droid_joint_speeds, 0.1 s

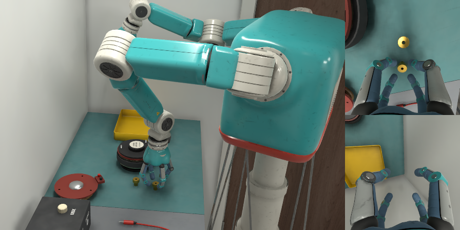R joints 68 20 -34 67 44 -91 65, 635 -111 297, 39 11 -92, 85 -42 31, 70, tips 0 -42 124, 41 0 123, 0 42 123, -42 0 123. L joints 89 27 -128 110 -113 38 -17, 316 142 35, -1 -1 -100, -61 -79 1, 37, tips 0 25 123, 25 0 124, 0 -25 124, -25 0 123. Torso joints 610. Base. Camera -169 1128 801, 37 -82 -44, -90 -44 7

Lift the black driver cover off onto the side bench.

[-0.04, -0.21, -0.18, 0.24, 0.07, -0.35, -0.02, 0.45, 0.000, 0.000, 0.000, 0.000, 0.000, 0.000, 0.000, 0.000, 0.000, 0.000, 0.000, 0.000, 0.29, 0.38, 0.04, 0.09, 0.53, -0.05, -0.26, 0.41, 0.000, 0.082, 0.001, 0.086, 0.000, 0.000, 0.000, -0.086, 0.000, -0.083, 0.000, 0.000, 0.000, 0.000, 0.000, 0.00]
